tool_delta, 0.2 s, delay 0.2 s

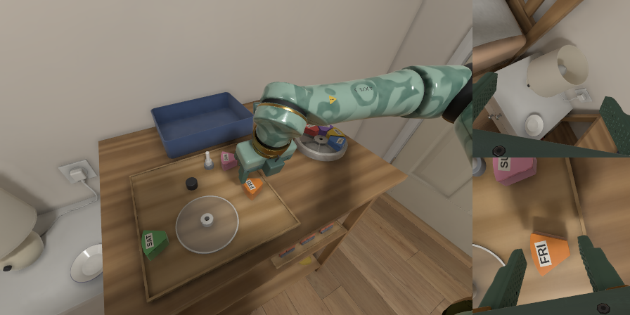R 46 356 326, -12 96 26, 91 0 41, 56. L -527 57 -40, -55 66 51, 29 -42 86, 110. Base. Head -25 43. Camera 1222, 0 68 73, 100 0 0

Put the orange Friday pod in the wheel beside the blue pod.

R498496504500500499500 L500500500500500500500 B500500500
